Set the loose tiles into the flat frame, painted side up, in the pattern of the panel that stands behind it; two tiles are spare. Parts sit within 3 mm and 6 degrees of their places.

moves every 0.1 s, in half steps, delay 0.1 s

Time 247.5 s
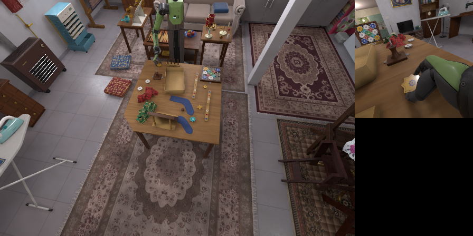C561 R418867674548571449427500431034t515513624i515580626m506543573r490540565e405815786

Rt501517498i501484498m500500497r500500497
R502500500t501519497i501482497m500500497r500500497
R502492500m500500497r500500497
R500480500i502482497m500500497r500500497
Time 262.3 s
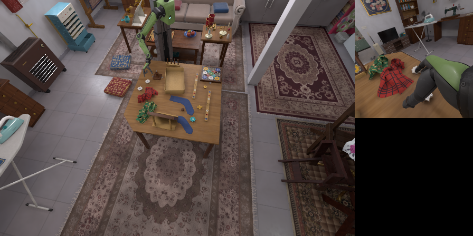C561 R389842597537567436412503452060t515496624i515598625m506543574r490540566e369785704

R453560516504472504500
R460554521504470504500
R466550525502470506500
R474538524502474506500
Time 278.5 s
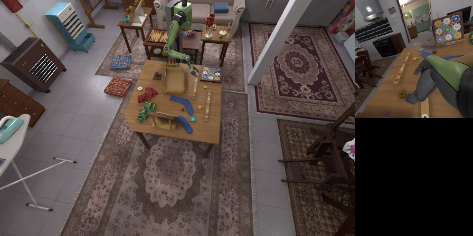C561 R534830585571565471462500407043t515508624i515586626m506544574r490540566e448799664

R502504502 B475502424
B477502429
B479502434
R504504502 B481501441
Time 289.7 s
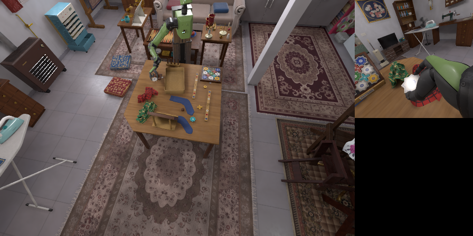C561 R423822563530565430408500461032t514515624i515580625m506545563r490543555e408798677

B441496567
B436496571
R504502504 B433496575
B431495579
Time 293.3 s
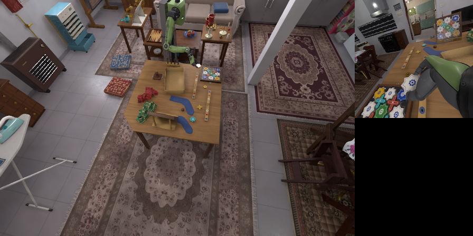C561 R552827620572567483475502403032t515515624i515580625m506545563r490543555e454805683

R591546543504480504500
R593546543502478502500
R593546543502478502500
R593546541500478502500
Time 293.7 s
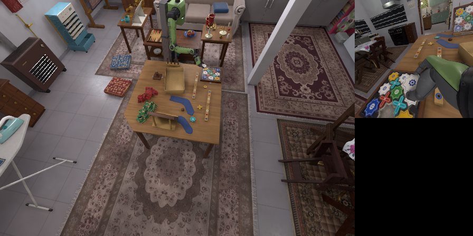C561 R571837629572569496490505401032t515515624i515580625m506545563r490543555e473813692

R591546541498478502500
R589550541496478502500
R583554538494478504500
R570554533494482502500
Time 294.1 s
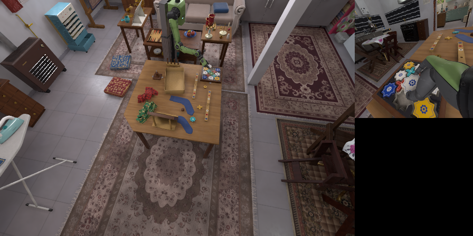C561 R593849639570571508509502400032t515515624i515579625m506545563r490543555e495814701

R552550524494486502500
R529542514494490502500
R513530507496494502500
R504518502498498500500
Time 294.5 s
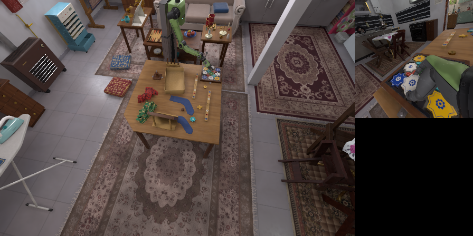C561 R601857643569572511517498401032t515515624i515579625m506545563r490543555e502812702

hold
hold
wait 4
R500500498
hold
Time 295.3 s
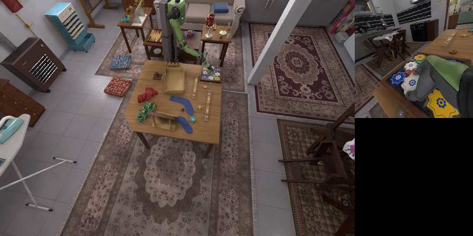C561 R601858643569572511518498402032t515515624i515579625m506545563r490543555e502812702

R500500500
hold
hold
R500514502
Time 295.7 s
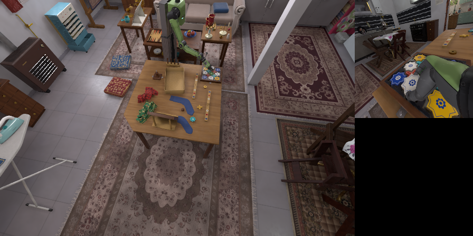C561 R601858643569572511517498402032t515515624i515579625m506545563r490543555e502812702

R500524502500498502500
R500522500
R500514500
R500508500
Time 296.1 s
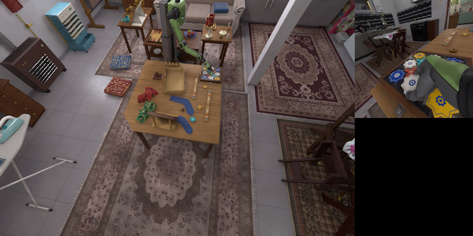C561 R600861643568572511518498402032t516515624i515580625m506545563r490543555e503811702

R500508500500500500500
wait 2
Rt499509499i501491499
R500506498t499500500i500499500
Rt500498500i500501500
R500504500t500497500i500502500
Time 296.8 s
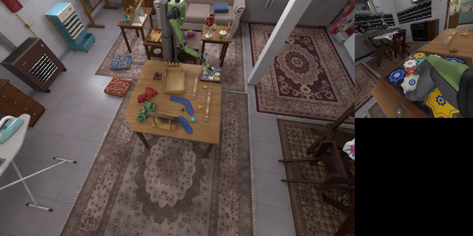C561 R601861643568572511518498402034t517514624i514582625m506545563r490543555e504811702

R498496500t499496500i500503500
R496486498t499491500i501507500m500499503r500499503
R486468495500504498500t499484500i501515500m500500506r500499505
R474454494504508496500t499480499i500520498m500500506r500499505
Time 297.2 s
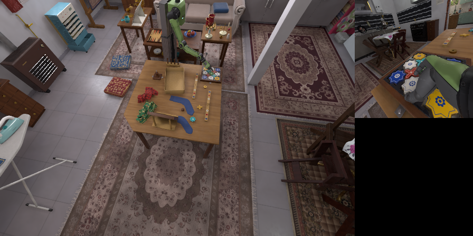C561 R599858643569572510517498401047t516505625i515590625m506544566r490542558e501813702

R458446493504510496500t499483498i500515498m500500506r500499505
R444442492502512494500m500499505r500499505
R436442491502512494500m500499504r500499504
R433444491502514494500t500498500m500500503r500499503
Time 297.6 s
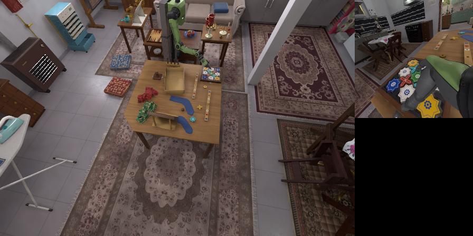C561 R588845640572569506508500400071t515489623i515605623m506543573r490541564e488816701

R431442491500514494500
R435444491500512496500
R444450492498510496500
R456462495498508496500
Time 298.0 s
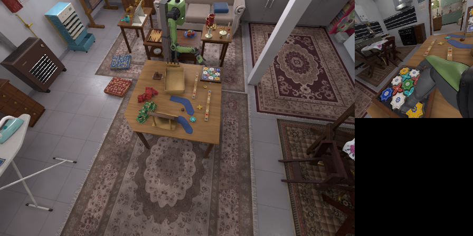C561 R575833638574567500500500400072t515487623i515605623m506544574r490540566e477816698

R476480498
R494496502500502500500
hold
R504504502
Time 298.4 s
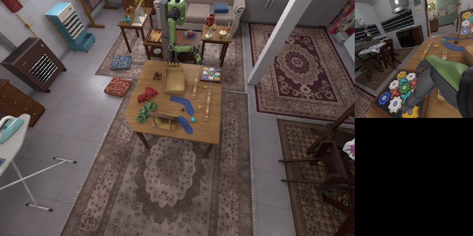C561 R571829637575566498497500400072t515488623i515605623m506544574r490540566e470815696

hold
hold
hold
hold
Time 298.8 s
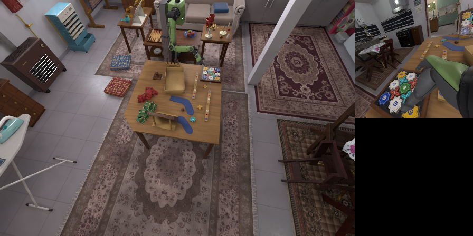C561 R571829637575566498497500400072t515488623i515605623m506544574r490540566e470815696

hold
hold
hold
hold
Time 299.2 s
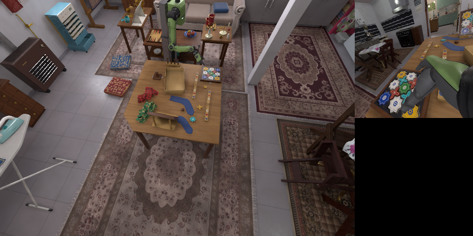C561 R571829637575566498497500400072t515488623i515605623m506544574r490540566e470815696

hold
hold
hold
hold
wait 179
done
